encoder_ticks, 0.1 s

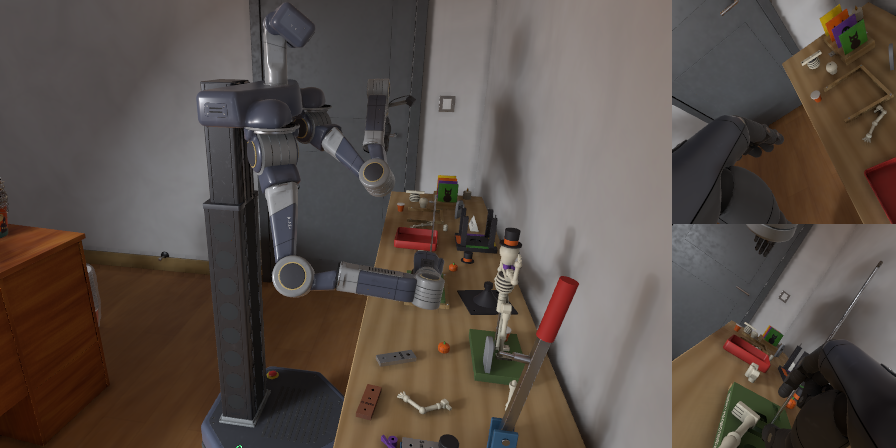R joints 52 34 -65 66 111 -84 -92, 449 -92 78, -4 68 -73, 6 73 68, 17, tips 15 24 124, 15 69 125, 7 44 74, -10 40 66, -21 39 59. L joints -31 70 39 125 -101 -109 4, 311 345 331, 6 -5 -100, 5 -100 6, 96, tips 15 12 123, 21 -106 124, 4 -106 125, -13 -107 122, -28 -104 102. Torso joints 607. Base. Camera 411 -1251 648, -16 92 -35, 99 17 1
2642,2433,1310,2796,3311,1091,996,17,15,24,124,15,69,125,7,44,74,-10,40,66,-21,39,59,1696,2840,2496,3474,896,812,2095,96,15,12,123,21,-106,124,4,-106,125,-13,-107,122,-28,-104,102,607,0,0,2048

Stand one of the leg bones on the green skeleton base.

2634,2447,1308,2791,3309,1058,905,17,15,24,125,15,69,125,6,44,74,-10,40,66,-21,39,59,1696,2842,2495,3473,895,812,2094,96,15,12,123,21,-106,124,4,-106,125,-13,-107,122,-28,-104,102,606,0,0,2048
